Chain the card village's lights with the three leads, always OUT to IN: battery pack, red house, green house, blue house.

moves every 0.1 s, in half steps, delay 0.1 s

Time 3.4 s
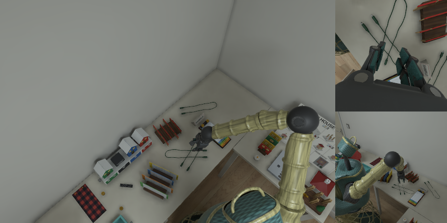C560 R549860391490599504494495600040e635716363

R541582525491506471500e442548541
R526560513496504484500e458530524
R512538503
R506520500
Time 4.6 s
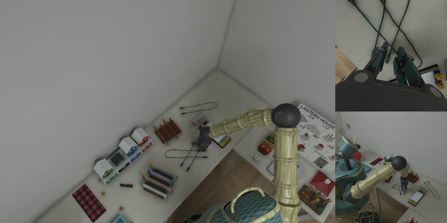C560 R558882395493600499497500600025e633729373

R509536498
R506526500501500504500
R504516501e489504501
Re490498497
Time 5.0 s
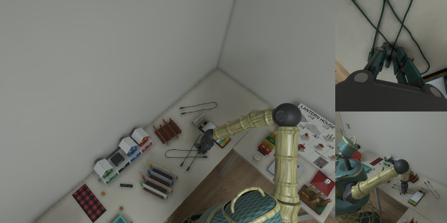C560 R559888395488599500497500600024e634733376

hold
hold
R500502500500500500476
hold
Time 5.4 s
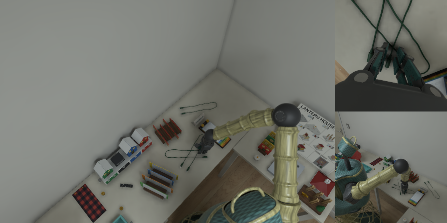C560 R560888395488599500497500600024e634733375

hold
hold
hold
hold
hold
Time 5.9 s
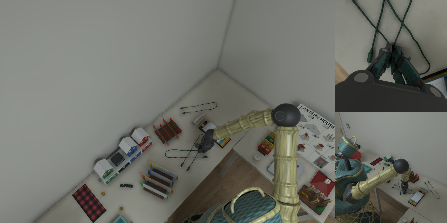C560 R560888395488599500497500600010e634733375

hold
R506478500
R513450499
R519420499504494501500
R523400500508486500500e568446454
R524388502512476501500e575442443
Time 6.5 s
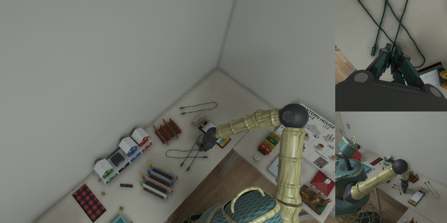C560 R563876395487599502494497600010e645724368

R522384504515470500500e576446439
R519384507519466499500e574450437
R513382507521462499500e569454435
R511382507523460498500e565458434
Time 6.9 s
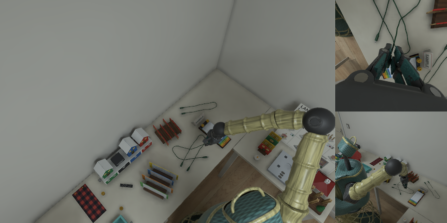C560 R567850396486598511471485594010e662712354

R508382508526460496500e560462435
R508382510528458495500e556468436
R508384510529458491500e552472435
R506382510532458490500e548474436
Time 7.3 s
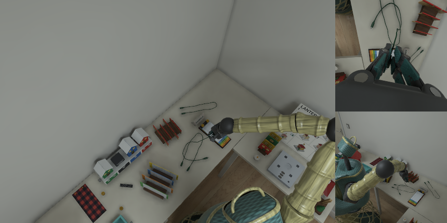C560 R569824398483595526443469576010e674705340

R506380510532458488500e546476436
R506382510535458486500e541478438
R503384511535460484500e536482441
R501380511536460482500e532482442
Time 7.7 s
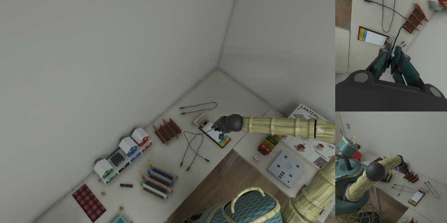C560 R571798400480588543419460544010e684700326

R499380510534462482500e541502463
R497380510530464481500e543516486
R499384512523466477500e527512491
R496384514517468475500
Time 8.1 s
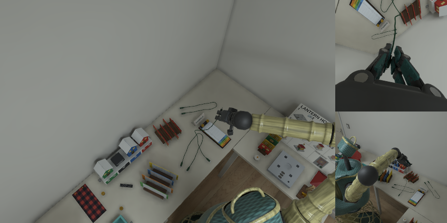C560 R571771402478579557406467510010e692701320

R491382510512470476500
R492382508512472478500
R496384509512474478500
R497390510509478482500
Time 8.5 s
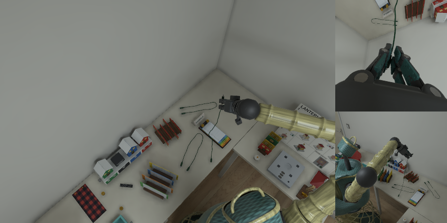C560 R570745404479577560402484486010e692700319

R496400509506482485500
R494426507504488491500
R497454505503494495500
R499476502e494492492
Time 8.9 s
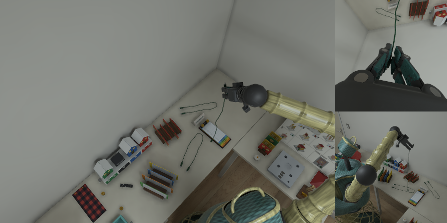C560 R569726405479577560404494474010e689699319

R500490500
R498496499
hold
hold
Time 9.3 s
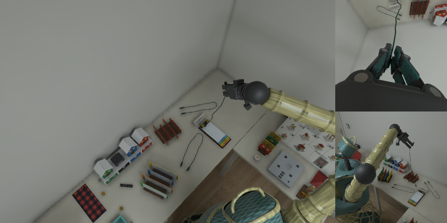C560 R569724406479577560404495473010e688698318

hold
hold
hold
hold
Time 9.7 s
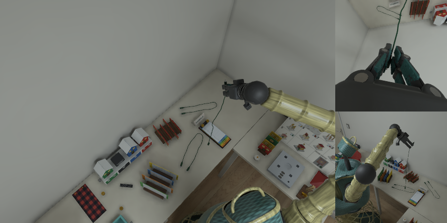C560 R569724406479577560404495473010e688698318

hold
hold
hold
hold
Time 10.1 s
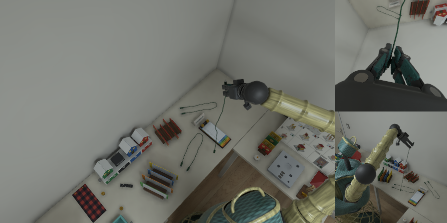C560 R569724406479577560404495473010e688698318

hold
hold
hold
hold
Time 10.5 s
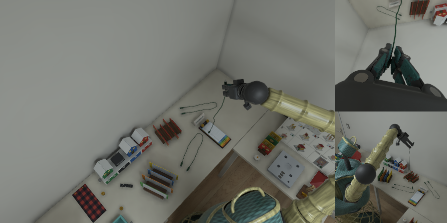C560 R569724406479577560404495473010e688698318

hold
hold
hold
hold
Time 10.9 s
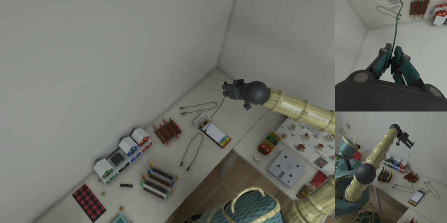C560 R569724406479577560404495473010e688698318

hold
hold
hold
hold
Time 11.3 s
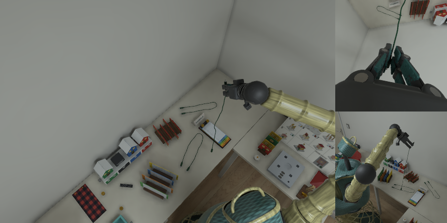C560 R569724406479577560404495473010e688698318

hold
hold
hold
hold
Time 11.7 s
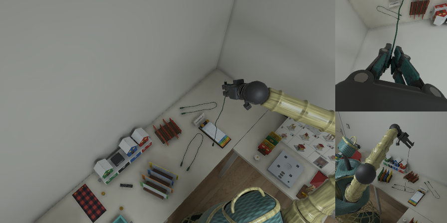C560 R569724406479577560404495473010e688698318

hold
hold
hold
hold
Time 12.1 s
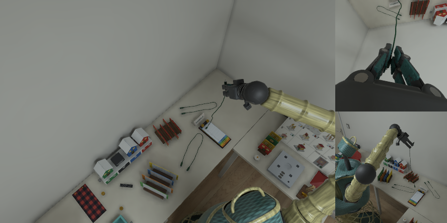C560 R569724406479577560404495473010e688698318

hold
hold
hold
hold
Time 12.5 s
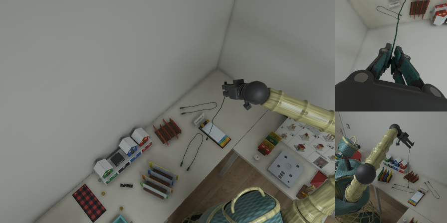C560 R569724406479577560404495473010e688698318

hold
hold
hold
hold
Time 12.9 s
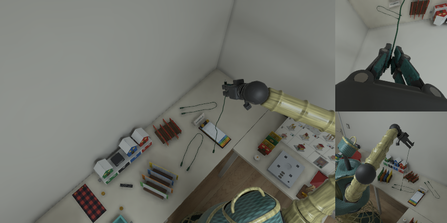C560 R569724406479577560404495473010e688698318

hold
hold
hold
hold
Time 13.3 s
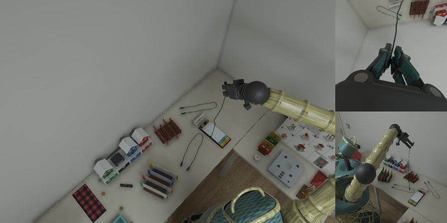C560 R569724406479577560404495473010e688698318

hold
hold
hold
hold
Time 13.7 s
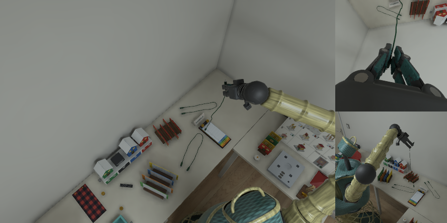C560 R569724406479577560404495473010e688698318

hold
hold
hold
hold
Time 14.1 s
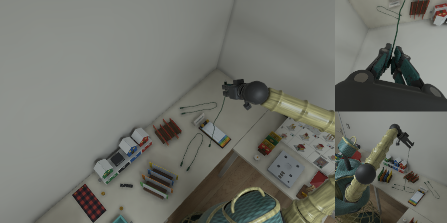C560 R569724406479577560404495473010e688698318

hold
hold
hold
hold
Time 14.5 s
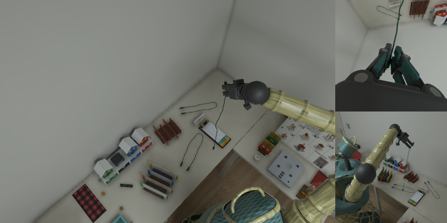C560 R569724406479577560404495473010e688698318

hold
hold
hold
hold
